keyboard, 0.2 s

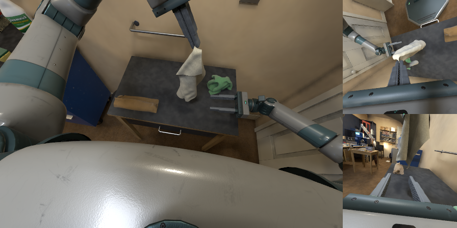R 213 577 325, -98 14 16, 16 -1 99, 61. L 76 274 376, 49 87 -9, -84 49 24, 2. Base. Camera 1471, 0 91 41, 100 0 0

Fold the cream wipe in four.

L> d2 s3 i4 e6 l1 x2
